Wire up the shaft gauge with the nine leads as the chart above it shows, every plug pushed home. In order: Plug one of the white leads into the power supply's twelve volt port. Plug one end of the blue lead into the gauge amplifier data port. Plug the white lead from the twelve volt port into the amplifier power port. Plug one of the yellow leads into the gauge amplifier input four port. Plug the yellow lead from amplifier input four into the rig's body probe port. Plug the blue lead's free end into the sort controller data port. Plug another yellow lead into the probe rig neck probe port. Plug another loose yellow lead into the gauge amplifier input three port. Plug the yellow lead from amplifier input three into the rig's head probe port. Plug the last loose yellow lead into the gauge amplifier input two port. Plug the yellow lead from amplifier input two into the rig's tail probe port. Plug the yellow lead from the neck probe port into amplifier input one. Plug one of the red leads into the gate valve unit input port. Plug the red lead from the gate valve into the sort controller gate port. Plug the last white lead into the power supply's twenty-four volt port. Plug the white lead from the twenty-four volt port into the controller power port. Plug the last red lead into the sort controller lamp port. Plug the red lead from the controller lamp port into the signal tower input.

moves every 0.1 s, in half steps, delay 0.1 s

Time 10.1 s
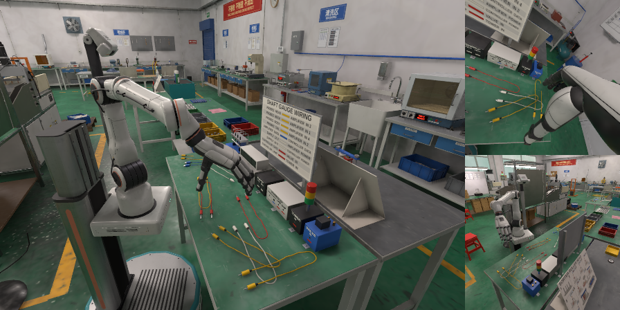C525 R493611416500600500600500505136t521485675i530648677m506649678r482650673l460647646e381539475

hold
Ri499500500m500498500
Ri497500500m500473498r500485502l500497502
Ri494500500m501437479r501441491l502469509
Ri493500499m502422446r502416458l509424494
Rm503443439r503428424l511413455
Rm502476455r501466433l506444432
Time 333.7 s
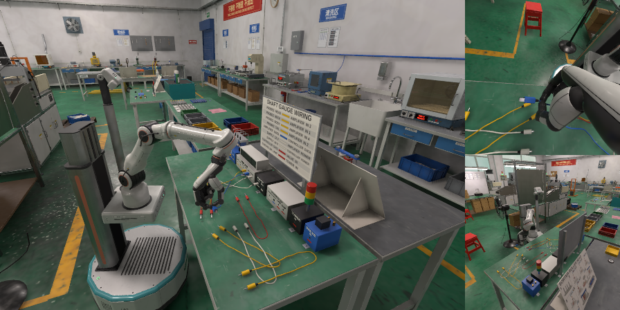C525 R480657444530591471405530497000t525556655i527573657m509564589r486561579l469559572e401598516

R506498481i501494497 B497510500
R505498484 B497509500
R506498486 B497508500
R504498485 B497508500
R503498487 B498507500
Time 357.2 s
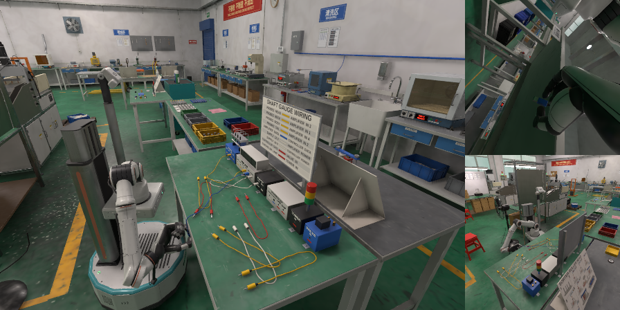C525 R451706461594494533466485593012t524542655i525591657m509562606r486557594l470555584e379632472

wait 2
Rt500502500i500497500
Rt500505500i501495500
Ri501495500
Ri501495500
Rt500502500i500495500
Rt500502500i500495500
Rt500503500i500495500
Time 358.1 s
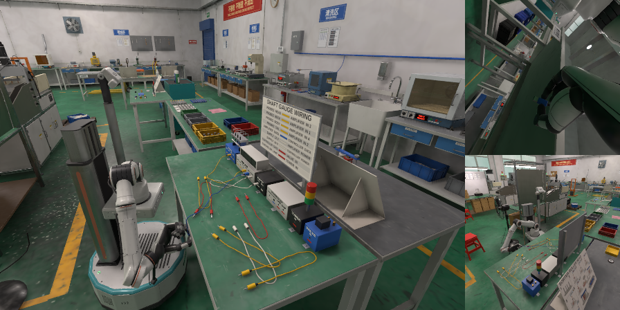C525 R451706461594494533466485593004t524548655i526583657m509562606r486557594l470555584e379632472

Rt500504500i501495500
Rt500501498i500497498m500500499
Rt501506496i501493495m500500496r500500497l500501497
Rt501510494i502489493m500499495r500500496l501500496
Rt501512495m500500495r500500496l501501496
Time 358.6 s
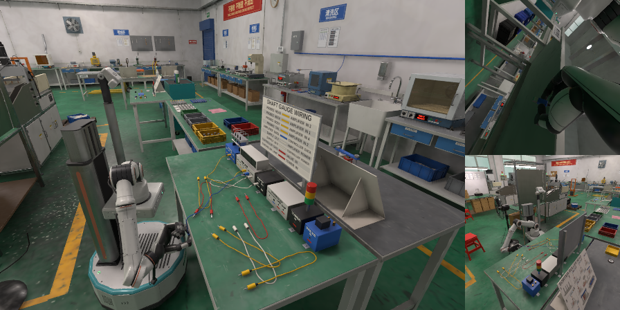C525 R451706461594494533466485593000t524549654i526580656m509562603r486557592l470556583e379632472

Ri502489495m500500495r500500496l501501496
Rm500500495r500500496
Rt502511496m500500496r500500496l500501497
Rm500500496r500501496l500501497
Rm500500496r500501496l500501497
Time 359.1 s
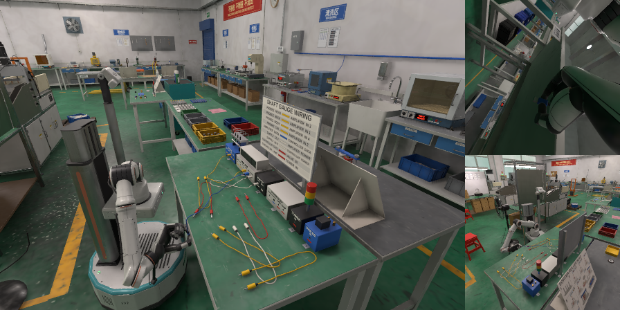C525 R451706461594494533466485593000t524551653i526580656m509562596r486557586l470557577e379632472

Rm500500496r499501496l500501497
Ri502488494m500501496r499501496l500501497
hold
hold
R487490497491500509500m500502499r500502499
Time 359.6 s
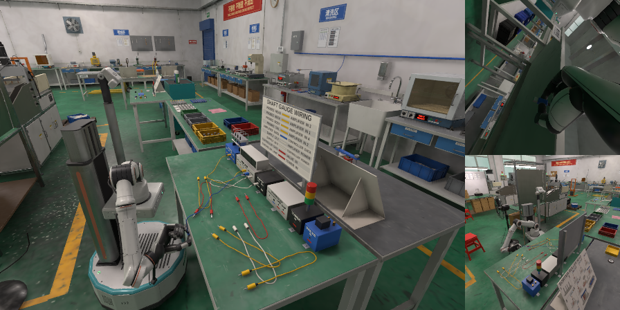C525 R451706461594494533466485593000t524551654i526580657m509563590r486558580l469559573e379632472

R476482492479500520500
R466472486466500530500
R465468484456500538500
R472460485449498528500
R483456488444496513500
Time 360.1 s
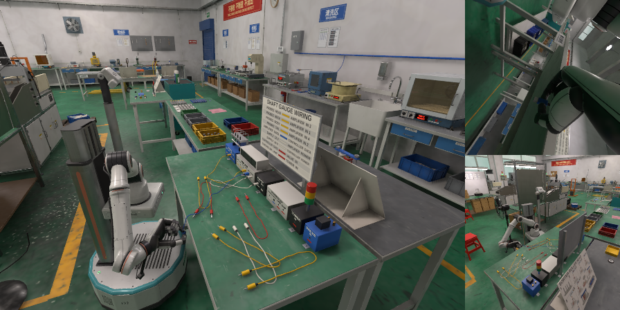C525 R444702458592524530468504595000t525551654i526580657m509564589r486560580l469559573e372611485

R488456490441494503500
R489454492439492499500
R490450494439492499500
R495448494442492500500
R497446495443490506500
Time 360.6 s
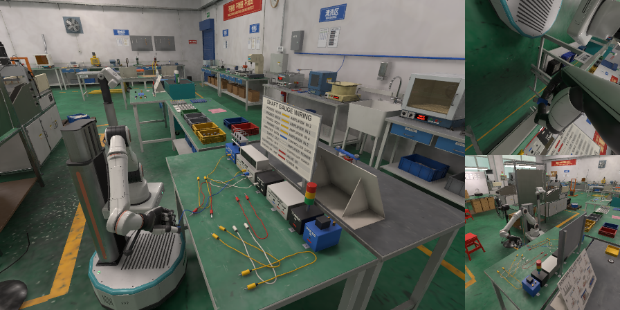C525 R441692454591538519463549579000t525551654i526580657m509564589r486560580l469559573e367595503

R503448496445488514500
R512448496447486524500
R521446496449484532500
R528446497450486534500
R534446496452486533500
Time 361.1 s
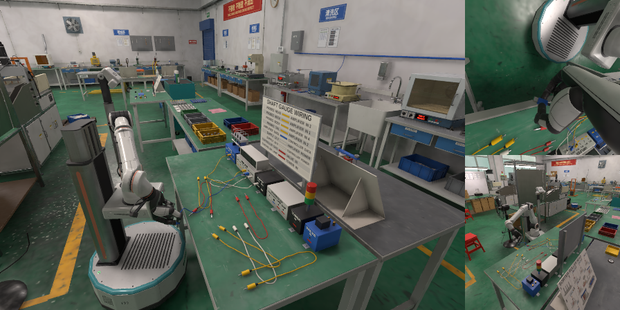C525 R443678452580561504442573536000t525551654i526580657m509564589r486560580l469559573e362584529

R538446496452484533500
R547444495454480534500
R556440492462472535500
R571436489469466536500
R583438487474464538500
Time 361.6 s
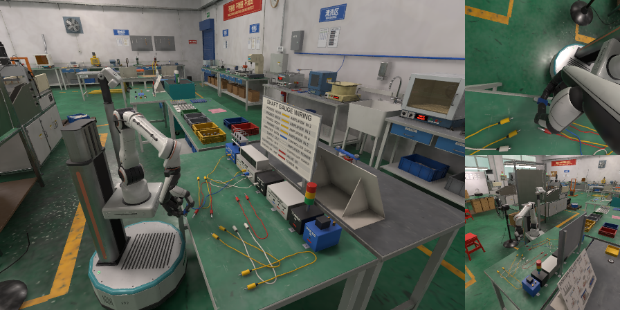C525 R455663449558581490418557492000t525551654i526580657m509564589r486560580l469559573e370585531

R593442489474462538500
R590458493472460534500
R584472498474456529500
R576484504479448520500
R570490510484444513500
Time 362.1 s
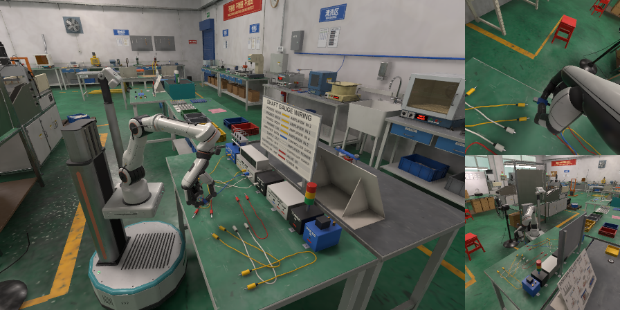C525 R477651446534593487417523449000t525551654i526580657m509564589r486560580l469559573e390593527

R565492514487442506500
R563494518487440506500
R560494521487440506500
R556496523487440506500
R552498523491442504500
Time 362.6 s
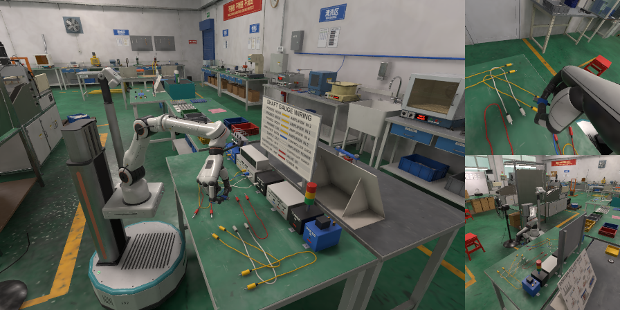C525 R495649451530595494456508410000t525551654i526580657m509564589r486560580l469559573e391593530

R549502522492440502500
R546510524495440498500
R544518529498438496500
R541526533498438496500
R540532536498438496500
